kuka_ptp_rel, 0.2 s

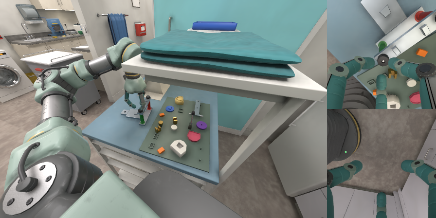R joints 86 102 -78 138 -122 116 -90, 233 -440 57, 0 0 -100, -3 -100 0, 70, tips 0 -43 147, 38 22 147, -37 21 147. L joints 99 73 -77 116 -130 137 6, 380 391 140, 0 -1 -100, 97 23 0, 27, tips 0 21 146, 19 -11 146, -18 -11 146. Torso joints 305. Base. Head 34 40. Camera 93 48 479, 63 43 -65, 56 -83 0

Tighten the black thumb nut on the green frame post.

R: GRIP(70.4)
L: PTP_REL {A1 -0.16, A2 0.01, A3 -0.14, A4 0.03, A5 -0.02, A6 -0.17, A7 -0.40}
L: GRIP(27.0)
